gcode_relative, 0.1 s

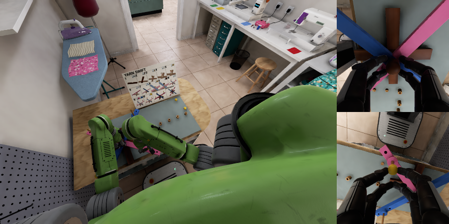R 294 13 180, 1 0 -100, -28 96 0, 14, tips 18 -15 146, 18 16 146, -18 5 145, -18 -5 145. L 407 160 106, 0 0 -100, 100 1 0, 24, tips 19 20 146, 18 -20 146, -18 -20 146, -18 20 146. Base. Camera 93 -28 816, 47 -21 -86, -42 -91 0

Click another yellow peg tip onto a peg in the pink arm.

T1 G91 G1 X-3.9 Y3.8 Z0.7 A-0.2 B-0.3 C-0.5 S0.2
T1 M100 (thumb) 0.0 1.0 -1.0
T1 M100 (index) 0.0 -2.0 -1.0
T1 M100 (middle) 0.0 -1.0 -1.0
T1 M100 (ring) 0.0 1.0 -1.0
T2 G91 G1 X0.0 Y0.0 Z0.0 A0.0 B0.0 C0.0 S24.5
